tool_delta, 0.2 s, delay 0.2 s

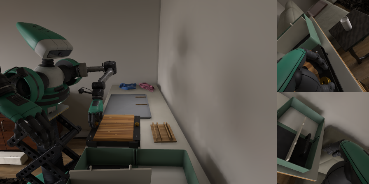R -297 270 418, -1 100 0, 98 1 -19, 96, tips 15 -12 123, 21 106 124, 4 106 125, -13 107 122, -28 104 102. L -248 459 847, 1 100 0, 1 0 100, 32, tips 22 -22 125, 24 -69 126, 6 -69 125, -10 -40 66, -21 -38 59. Base. Camera 566, 0 30 95, 100 0 0

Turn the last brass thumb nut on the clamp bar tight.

R502500499500500500500t500500500i500500500r500500500 L471527498501499500497t491497499i500500500m500500500l500500500 B500500500
